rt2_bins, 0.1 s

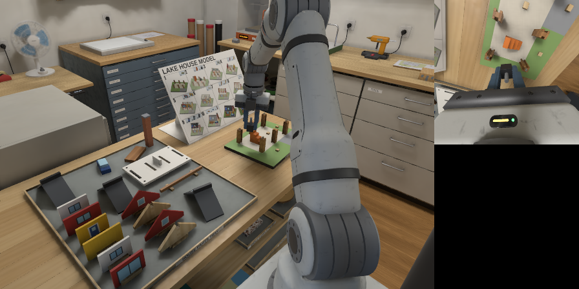R 546 -359 105, 0 1 -100, -84 -54 0, 23. Base. Camera -56 345 585, 63 -57 -52, -67 -74 1

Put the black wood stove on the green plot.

0 130 110 129 128 128 116 254 128 128 128
